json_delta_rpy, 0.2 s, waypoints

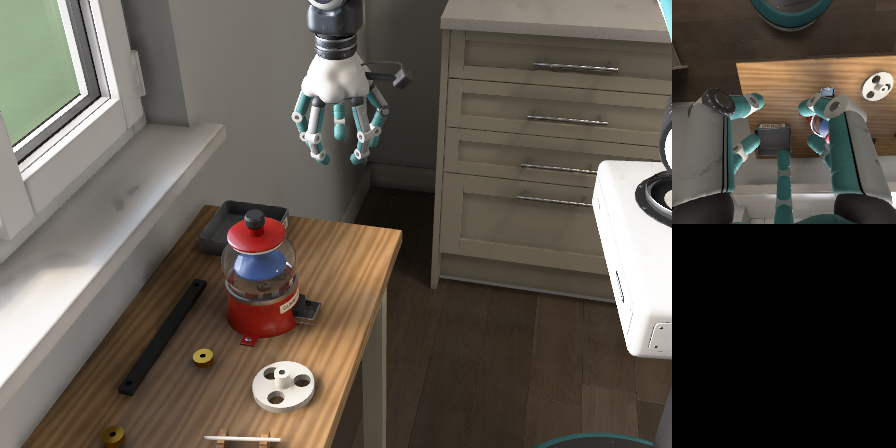R 543 -136 245, 0 0 -100, 90 44 0, 71, tips 0 -50 147, 39 -12 147, 23 32 147, -23 32 147, -39 -13 147. Base. Camera 384 862 801, 14 -81 -57, -99 -14 -4

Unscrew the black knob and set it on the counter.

{"arm": {"position": {"x": 25.9, "y": 28.6, "z": 1.1}, "rotation": {"roll": 0.0, "pitch": 0.1, "yaw": -9.0}, "grip": 0.37, "thumb": {"thumb_x": 0.0, "thumb_y": 12.0, "thumb_z": 0.0}, "index": {"index_x": -5.0, "index_y": 1.0, "index_z": 0.0}, "middle": {"middle_x": -2.4, "middle_y": -2.9, "middle_z": 0.0}, "ring": {"ring_x": 1.5, "ring_y": -2.8, "ring_z": 0.0}, "little": {"little_x": 5.0, "little_y": 1.0, "little_z": 0.0}}, "base": {"forward": -0.2, "left": 0.0, "turn_left": 0.0}}
